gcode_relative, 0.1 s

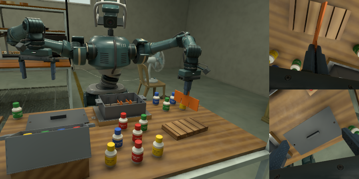R 388 -412 275, 0 -1 -100, -29 -96 1, 110. L 545 272 200, 0 0 -100, 12 -99 0, 2. Base. Camera 1243 -317 492, -87 37 -32, 37 93 6

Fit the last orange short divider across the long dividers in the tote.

T2 G91 G1 X-14.9 Y-22.2 Z-0.7 A-0.3 B0.2 C-0.7 S0.0
